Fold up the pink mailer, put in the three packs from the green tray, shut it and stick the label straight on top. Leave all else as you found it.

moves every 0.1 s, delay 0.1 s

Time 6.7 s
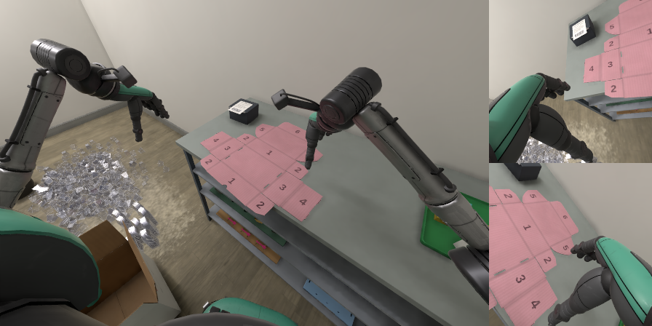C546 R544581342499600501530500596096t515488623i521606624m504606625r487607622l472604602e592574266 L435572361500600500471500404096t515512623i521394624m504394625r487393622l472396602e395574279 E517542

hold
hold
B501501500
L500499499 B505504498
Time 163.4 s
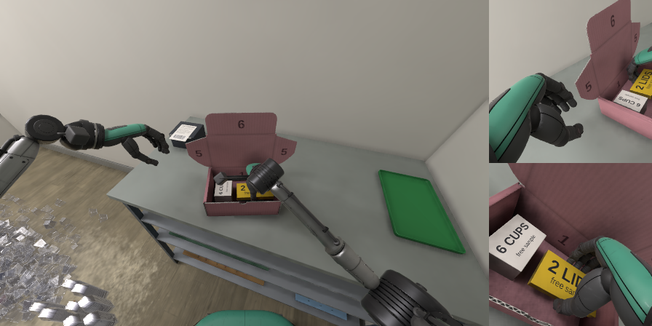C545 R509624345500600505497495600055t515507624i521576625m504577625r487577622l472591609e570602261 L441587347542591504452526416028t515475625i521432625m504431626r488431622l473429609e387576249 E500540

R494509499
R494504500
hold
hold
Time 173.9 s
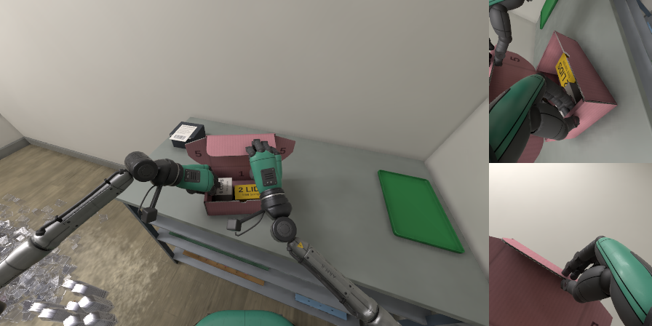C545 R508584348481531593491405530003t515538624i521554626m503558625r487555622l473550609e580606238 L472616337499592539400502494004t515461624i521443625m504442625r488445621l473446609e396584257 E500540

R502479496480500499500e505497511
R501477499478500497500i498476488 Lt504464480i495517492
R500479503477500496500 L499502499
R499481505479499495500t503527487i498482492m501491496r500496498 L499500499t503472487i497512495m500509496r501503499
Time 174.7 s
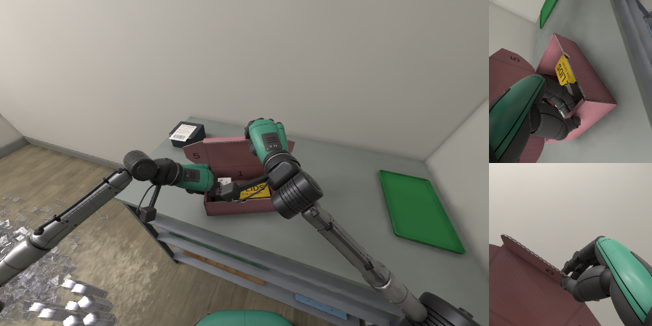C545 R508572346483564575486423563002t516539624i522556626m503555625r488553621l473550609e582602253 L472616336499593538400501494007t515464624i525442626m505441626r488444621l473445609e396584256 E500540

Ri500502499m500503500r500504500l500504500 Li501498499m500497499r499497500l500497500
Rt499495500i499507500m500506500r500507500l499507500 Lt500503499i502496499m500496499r500496500l500496500
Rt500495501i499506500l500508500 Lt500504500m500498500
Ri500503500m501503500l500507500 Lt500503499i501498500
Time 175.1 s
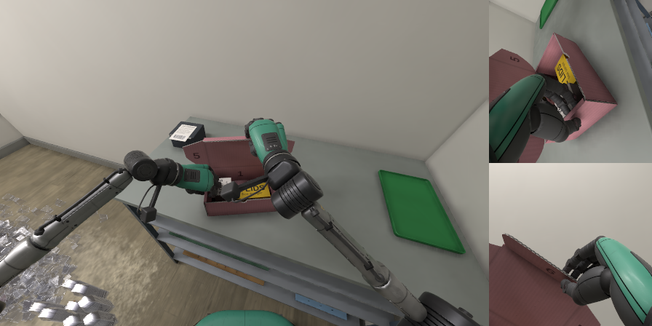C545 R508572347483564575486423563009t515536623i521560626m503560625r487559621l473555609e582602253 L472616336499593537400501494012t515466624i526439625m504438625r487441621l473441609e396584256 E500540

Rl500507500 Lt500502500i497500500r500498500l500494500
R501498498499500500500t500497501i500501500m501502500r500503500l500507500 L500496499t500504501i497497501m500497500r500494500l500492500
R503486489495500499500t500491500i500507500m500508500r500508500l500510501 L500478492t500508501i497493501m500493500r500491500l500492500
R507474480492500499500l500509500 L500461485500499499500i497493501l500492500
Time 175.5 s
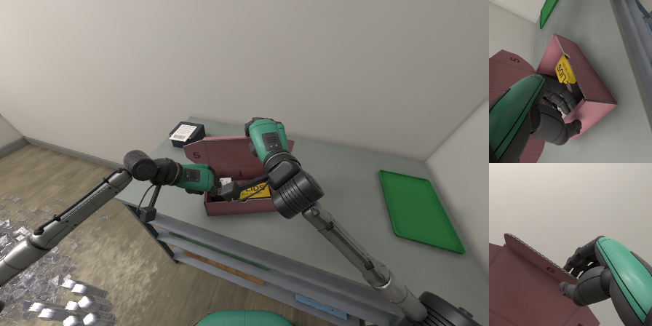C545 R508571345484566573486425565018t515531625i521564626m504564625r487564622l473566609e582601254 L472613335499593537400501494021t515471624i524435625m504435625r487435621l473433609e396583256 E500540

R512479481490497500500 L497462487496495496500i497496500
R517495490489494502500r500502500 L493475494492491492500
R520506497489492504500 L490485501490488489500
R521508500490492505500 L490488503490487488500
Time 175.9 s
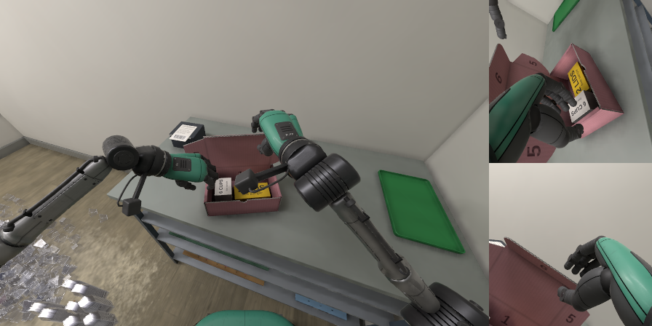C545 R513566340479574563483433573029t515525624i521569626m504569625r487570622l473572609e585599257 L470602332503595531401508485030t515476624i521431625m504431625r487430621l473428609e393580256 E500540

R521509500490492505500 L490489503489487488500e498502492
R521508500490492505500 L490488502489487488500
R521509499490492505500 L490488501489487488500
R521509499490492505500 L490488502490487489500
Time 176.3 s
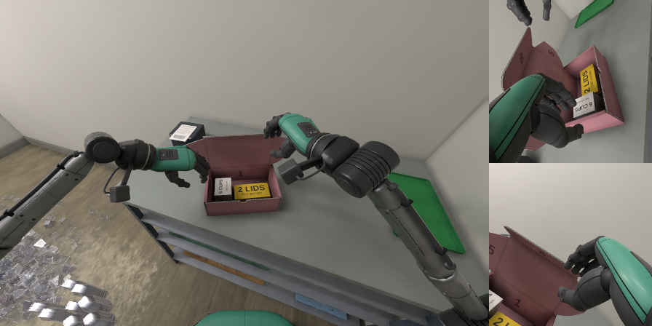C545 R521570339467580550479442579030t515524624i521569626m504569625r487570622l473572609e596595253 L467597332515597519408520466030t515476624i521431625m504431625r487430621l473428609e392580253 E500540

R521509500489492505500 L489489502490487489500
R521509500489492505500 L489489502490487489500
R521509500490492505500 L489489502489487488500
R520509500490492505500 L490489502489487488500
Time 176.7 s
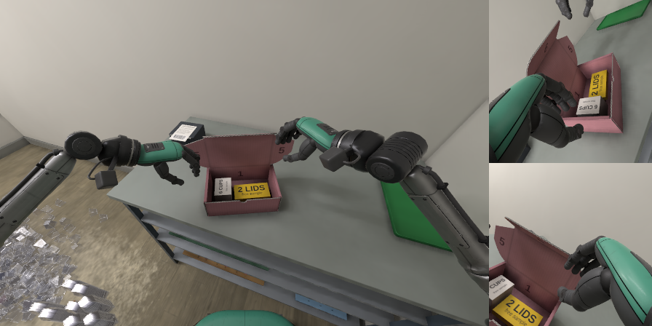C545 R529574338457584534473452584030t515524624i521569626m504569625r487570622l473572609e606589248 L463592332528596509420528447030t515476624i521431625m504431625r487430621l473428609e390580249 E500540

R520509500490492505500 L490489501489487488500
R520509500489492505500 L489489501490487489500
R521509500489492505500 L489489501490487489500
R521509500490492505500e509489497 L489489501490487489500
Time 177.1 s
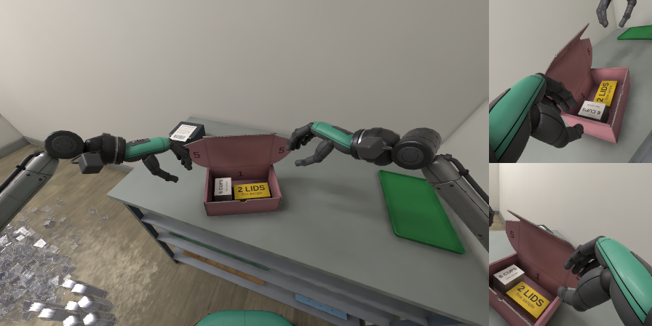C545 R537577338448584517467462586030t515524624i521569626m504569625r487570622l473572609e612583245 L459588333542591501436531429030t515476624i521431625m504431625r487430621l473428609e389580246 E500540

R520509500490492505500 L490489501489487488500
R520509500490492506500 L489490502489487488500
R519508502490495507500 L489492504489487488500
R517507506490498507500 L488494507490487488500
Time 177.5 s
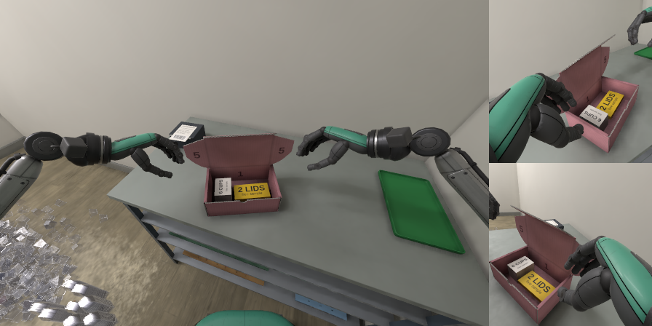C545 R545581337440580499460471587030t515524624i521569626m504569625r487570622l473572609e615580244 L456583333557582497455528415030t515476624i521431625m504431625r487430621l473428609e388580242 E500540

R515505513489504509500 L487497512490488488500
R514504518488509510500 L486501516489488488500
R514504520488512511500 L485503519489488488500
R513503520488512511500 L485503519489488488500
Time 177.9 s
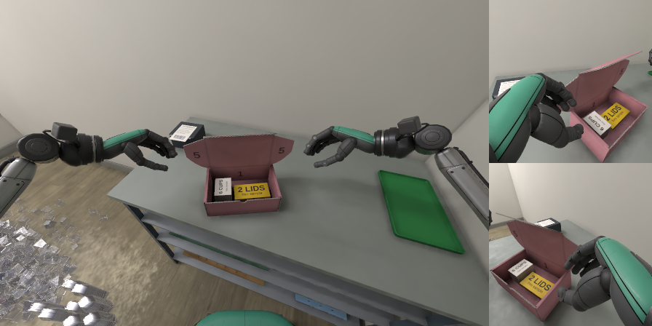C545 R551583343429569492471481594030t515524624i521569626m504569625r487570622l473572609e613581247 L450582339572569497478519404030t515476624i521431625m504431625r487430621l473428609e390582241 E500540

R513503520488512511500 L486503519489488488500
R513503520488513511500 L486503518489488488500
R513503520489513511500 L486503518489488488500
R510503520489513511500 L489503520490487489500
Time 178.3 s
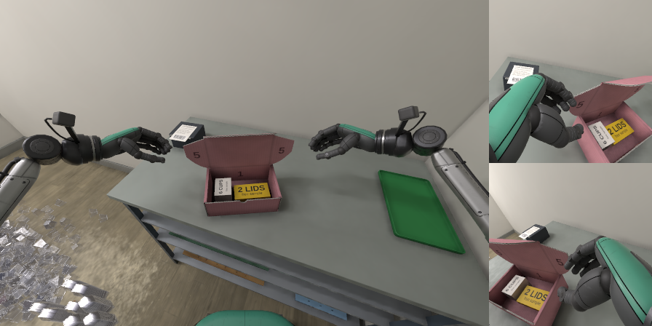C545 R555583350418558494488492599030t515524624i521569626m504569625r487570622l473572609e611582249 L446583346582557499494508400030t515476624i521431625m504431625r487430621l473428609e391583242 E500540

R494503527493515507500 L504504528494485493500
R479503533497517503500 L519503534498483497500
R479502524500512500500 L519502526500488499500
R490500510501506500500
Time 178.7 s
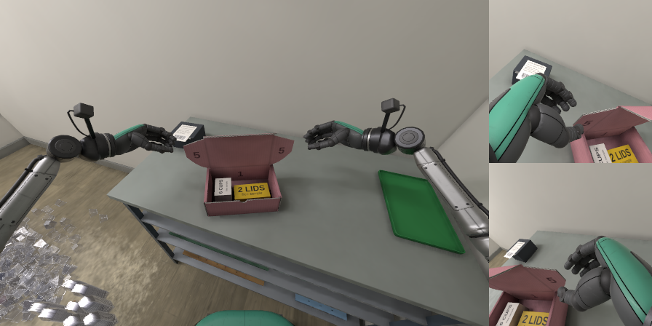C545 R551584362414550508509501600030t515524624i521569626m504569625r487570622l473572609e608584254 L449584359586550513516500401030t515476624i521431625m504431625r487430621l473428609e394585248 E500540

R498499501
hold
hold
hold
